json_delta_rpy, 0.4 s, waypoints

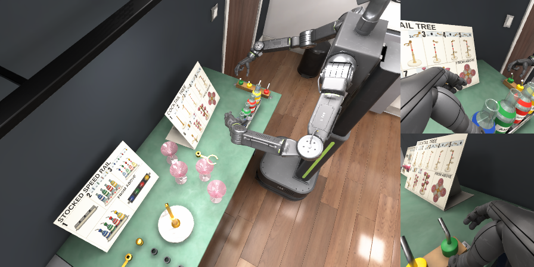R 553 -80 77, -26 64 -73, 87 48 10, 54, tips 13 6 105, 20 73 106, 5 73 105, -9 34 56, -18 33 50. L 404 352 201, -15 -76 -64, -98 19 0, 81, tips 13 11 103, 17 -89 104, 3 -90 105, -10 -90 102, -24 -88 86. Base. Camera 185 1083 1205, 29 -46 -84, -87 -49 -3

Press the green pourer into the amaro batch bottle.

{"right": {"position": {"x": -4.7, "y": 11.7, "z": -12.6}, "grip": 0.55, "thumb": {"thumb_x": 0.0, "thumb_y": 5.0, "thumb_z": 0.0}, "index": {"index_x": 0.0, "index_y": -4.0, "index_z": 0.0}, "middle": {"middle_x": 0.0, "middle_y": -5.0, "middle_z": 0.0}, "ring": {"ring_x": 0.0, "ring_y": 0.1, "ring_z": -0.3}, "little": {"little_x": 0.3, "little_y": 0.0, "little_z": 0.0}}, "left": {"position": {"x": -0.1, "y": -0.5, "z": 0.0}, "thumb": {"thumb_x": 0.0, "thumb_y": -0.3, "thumb_z": 0.1}, "index": {"index_x": -0.1, "index_y": 0.0, "index_z": 0.1}, "middle": {"middle_x": 0.1, "middle_y": 0.3, "middle_z": -0.2}, "ring": {"ring_x": 0.1, "ring_y": 0.0, "ring_z": 0.0}, "little": {"little_x": 0.3, "little_y": 0.5, "little_z": 0.1}}, "base": {"forward": 0.0, "left": 0.1, "turn_left": 0.0}}
